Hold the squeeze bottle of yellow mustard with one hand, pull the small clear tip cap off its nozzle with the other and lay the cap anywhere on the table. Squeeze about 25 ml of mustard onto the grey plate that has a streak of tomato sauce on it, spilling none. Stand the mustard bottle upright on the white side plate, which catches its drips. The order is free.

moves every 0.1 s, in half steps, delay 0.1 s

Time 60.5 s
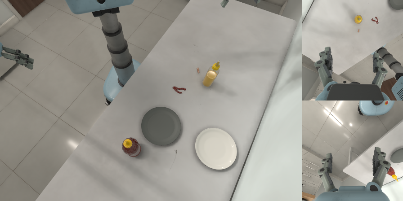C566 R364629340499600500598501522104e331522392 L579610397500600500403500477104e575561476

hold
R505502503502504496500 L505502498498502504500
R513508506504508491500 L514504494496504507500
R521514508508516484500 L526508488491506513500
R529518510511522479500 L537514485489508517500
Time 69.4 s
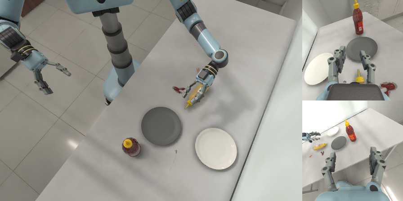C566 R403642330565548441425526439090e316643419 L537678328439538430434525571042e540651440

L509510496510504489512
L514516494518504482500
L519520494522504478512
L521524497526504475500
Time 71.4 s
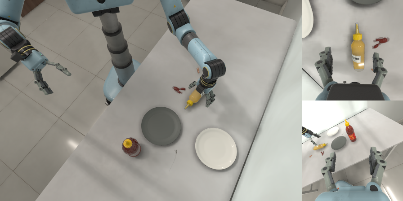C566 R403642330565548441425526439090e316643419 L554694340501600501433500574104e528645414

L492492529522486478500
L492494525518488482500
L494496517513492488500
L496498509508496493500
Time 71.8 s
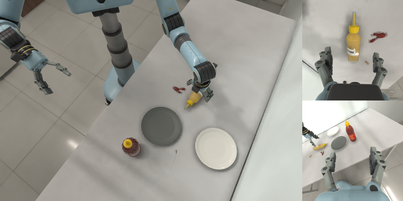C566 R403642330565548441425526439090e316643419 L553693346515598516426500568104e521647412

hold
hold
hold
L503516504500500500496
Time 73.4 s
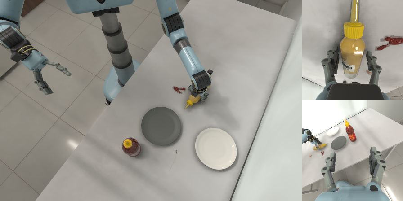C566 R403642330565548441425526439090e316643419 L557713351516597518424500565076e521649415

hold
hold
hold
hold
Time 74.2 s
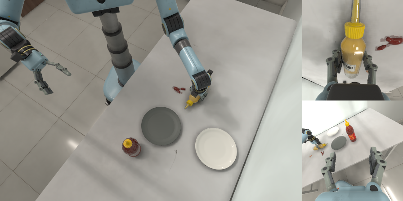C566 R403642330565548441425526439090e316643419 L557713351515597519424500565052e521649415

R536494482514510489500 L481434475493504505500
R534500459519514489479 L461438449486510511500
R533506434524516488500 L439450425478516516500
R535510421528516489488 L430464413475520519500
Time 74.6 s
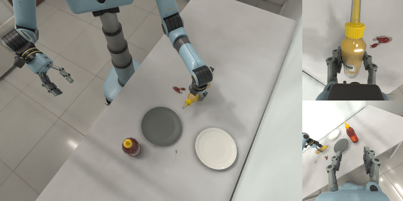C566 R410642324564550441423539449059e333655415 L552701344511599511427501568052e521649414

R542512416531514491500 L423468412472520520500
R550512418533510492489 L421464413470520519500
R561508423533504492500 L419460417470520519500
R568504431533500492496 L417456420470518519500
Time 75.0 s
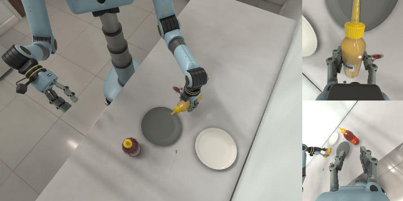C566 R421645305564558450424556467042e364658395 L533694325496599489439506579052e514646407

R577496440534498495500 L417454425470518519500
R585490451534494499500 L415450428469518518500
R590482464533490501500 L413446432469518518500
R592478477532486503500 L412442435469518518500
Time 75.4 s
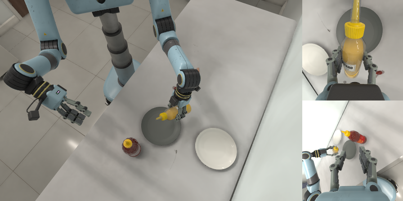C566 R436644295567566466426564477040e380651382 L518686312482595473446514583052e510644404

R591470488530484504500 L410438439468516520500
R590466498529484505500 L412434444468516520500
R583464508525484508500 L415434451470516519500
R571466515522484509500 L421436458471514517500
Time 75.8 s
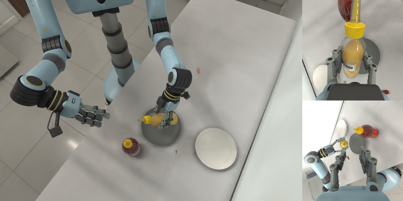C566 R455638293568572489427567483040e396635369 L500674300466584457453525585052e504643401

R551472514516486508500 L437446469477510515500
R534478513511490505500 L454460479483506512500
R518488509 L478476491490504506500
L492490498
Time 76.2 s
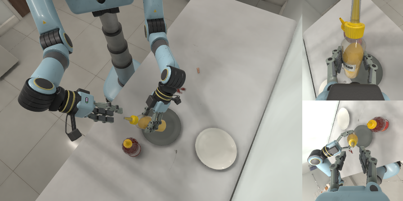C566 R465633295565576504426565483040e405621363 L488665294455573448456533584052e500642400

hold
hold
hold
hold
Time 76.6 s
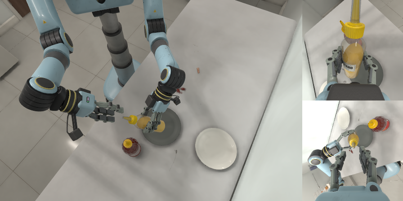C566 R465633295565576503426565484040e405621363 L488665294455572448456533584052e500642400

L499496502
R499496502
L498496504
hold
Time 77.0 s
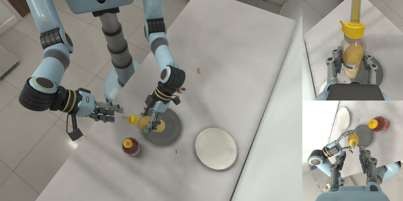C566 R465633295565576503426565484040e405621363 L488665294455572448456533584052e500642400

hold
hold
R509512500500500500494
R521526497500500500488
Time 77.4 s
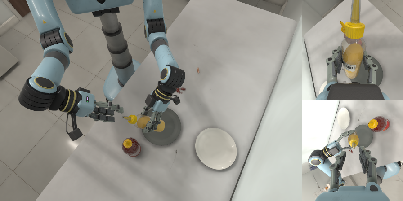C566 R465633295565576503426565484040e405621363 L488664294455572448456533584052e500642400

R529536496
R530534497
R525530499
R519522498
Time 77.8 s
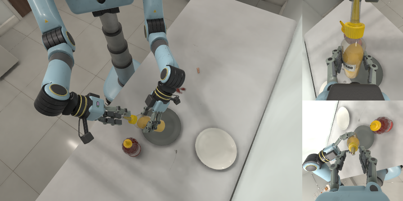C566 R471640294565576504426565484037e407621364 L488664294455573448456533584052e500642400

R510512498
hold
R499498502500500500500
R498498504502500501472
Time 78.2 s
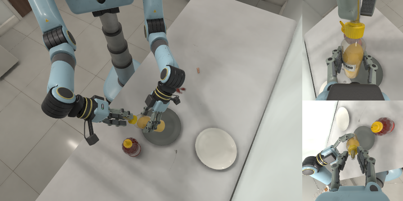C566 R473643294565576503426565484028e408620364 L488664294455572448456533584052e500642400

R499498502
hold
hold
hold
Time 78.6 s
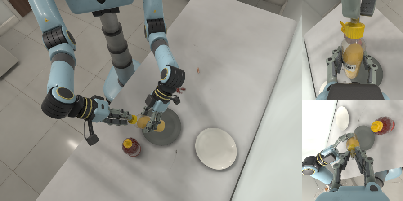C566 R473643294565576504425565484014e408620364 L488664294455572448456533584052e500642400

hold
hold
R493490501
R487482500
